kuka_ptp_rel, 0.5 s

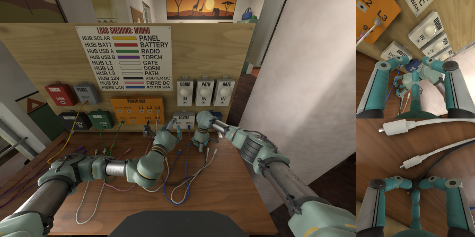R joints 71 15 -77 52 102 -102 -44, 629 -142 -2, 1 0 -100, -37 93 -1, 16, tips 0 -17 132, 14 8 132, -12 7 132. L joints 61 29 -85 132 7 -99 -79, 543 21 258, 95 -30 0, -5 -16 99, 33, tips 0 24 147, 21 -12 147, -21 -12 147. Torso joints 360. Base. Head 0 36. Camera 114 1 610, 81 0 -59, 0 -100 0

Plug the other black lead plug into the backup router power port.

R: PTP_REL {A1 0.00, A2 0.05, A3 -0.02, A4 0.14, A5 0.01, A6 -0.02, A7 0.10}
R: GRIP(0.5)
R: SET_thumb({thumb_x 0.0, thumb_y 3.1, thumb_z -1.2})
R: SET_index({index_x -3.2, index_y -3.2, index_z -1.8})
R: SET_middle({middle_x 3.2, middle_y -2.7, middle_z -1.2})
L: PTP_REL {A1 -0.02, A2 0.01, A3 0.01, A4 0.06, A5 -0.01, A6 -0.05, A7 -0.01}
